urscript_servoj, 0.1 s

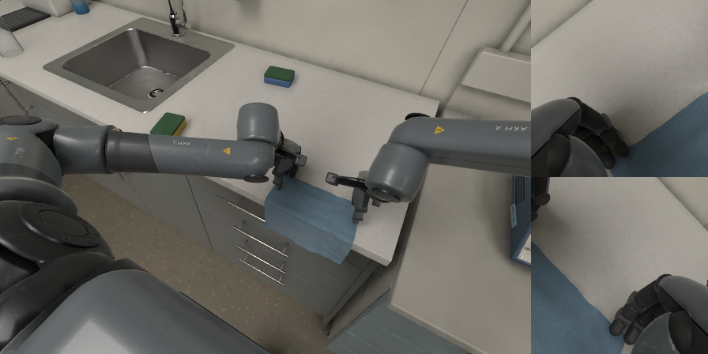R joints 99 37 -107 95 -109 51 -101, 503 20 20, -16 -6 -99, 97 17 -17, 37, tips 17 19 123, 26 71 124, 6 74 124, -13 40 67. L joints 26 71 -49 127 40 -66 65, 499 207 20, -16 -5 -99, -99 1 16, 37, tips 16 -19 124, 26 -73 124, 6 -72 124, -13 -40 67. Torso joints 716. Camera 112 37 555, 54 31 -78, 50 -87 0
servoj([1.7205, 0.6443, -1.8637, 1.6612, -1.9044, 0.8972, -1.7581]) # right
rq_move(158) # right
set_thumb([0.017, 0.019, 0.123]) # right
set_index([0.026, 0.071, 0.124]) # right
set_middle([0.006, 0.074, 0.124]) # right
set_ring([-0.013, 0.040, 0.067]) # right
servoj([0.4598, 1.2345, -0.8610, 2.2177, 0.6926, -1.1515, 1.1414]) # left
rq_move(158) # left
set_thumb([0.016, -0.019, 0.124]) # left
set_index([0.026, -0.073, 0.124]) # left
set_middle([0.006, -0.072, 0.124]) # left
set_ring([-0.013, -0.040, 0.067]) # left
set_torso([0.716])

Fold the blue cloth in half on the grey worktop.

servoj([1.7004, 0.6256, -1.8629, 1.5850, -1.8827, 0.8824, -1.8221]) # right
rq_move(147) # right
set_thumb([0.017, 0.020, 0.123]) # right
set_index([0.027, 0.080, 0.125]) # right
set_ring([-0.013, 0.040, 0.066]) # right
servoj([0.4988, 1.1884, -0.8736, 2.1416, 0.7095, -1.1473, 1.1051]) # left
rq_move(146) # left
set_thumb([0.017, -0.020, 0.124]) # left
set_index([0.026, -0.077, 0.125]) # left
set_middle([0.006, -0.078, 0.126]) # left
set_ring([-0.013, -0.040, 0.066]) # left
